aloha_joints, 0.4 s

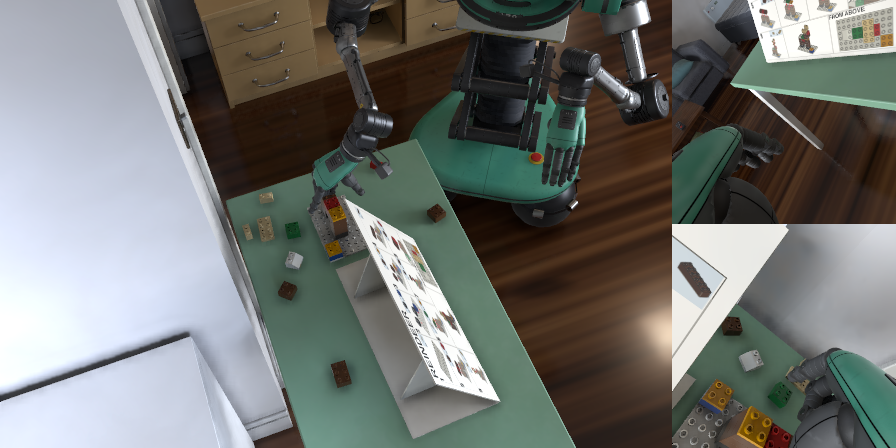R joints 120 30 -103 60 65 -84 84, 742 -282 134, 0 0 -100, 60 -80 0, 71, tips 15 -12 123, 15 104 124, 7 43 74, -10 40 66, -22 39 60. L joints 61 27 -23 123 29 -114 36, 544 155 151, 0 0 -100, -100 0 0, 96, tips 15 12 123, 21 -106 124, 4 -106 125, -13 -107 122, -28 -104 102. Torso joints 105. Base. Camera 1627 89 1546, -49 -21 -84, -27 96 -8
[1.062, 0.467, -0.403, 2.155, 0.512, -1.994, 0.635, 1.00, 0.015, 0.012, 0.123, 0.021, -0.106, 0.124, 0.004, -0.106, 0.125, -0.013, -0.107, 0.122, -0.028, -0.104, 0.102, 2.099, 0.517, -1.791, 1.041, 1.140, -1.474, 1.472, 0.74, 0.015, -0.012, 0.123, 0.015, 0.104, 0.124, 0.007, 0.043, 0.074, -0.010, 0.040, 0.066, -0.022, 0.039, 0.060, 0.105, 0.000, 0.000, 0.000]

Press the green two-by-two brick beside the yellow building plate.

[1.062, 0.467, -0.403, 2.155, 0.512, -1.994, 0.635, 1.00, 0.015, 0.012, 0.123, 0.021, -0.106, 0.124, 0.004, -0.106, 0.125, -0.013, -0.107, 0.122, -0.028, -0.104, 0.102, 2.057, 0.620, -1.761, 1.024, 1.104, -1.366, 1.488, 0.48, 0.015, 0.007, 0.124, 0.015, 0.089, 0.125, 0.007, 0.043, 0.074, -0.010, 0.041, 0.066, -0.021, 0.039, 0.060, 0.105, 0.000, 0.000, 0.000]
